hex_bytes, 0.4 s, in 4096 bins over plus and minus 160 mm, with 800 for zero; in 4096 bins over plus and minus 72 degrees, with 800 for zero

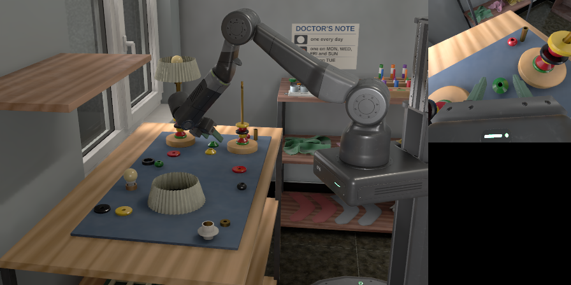R -19 655 1857, 47 71 53, 75 -1 -66, 59. Base. Camera 699, -1 34 94, 100 2 0

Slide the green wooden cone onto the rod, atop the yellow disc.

7538018A2800800800772800800800
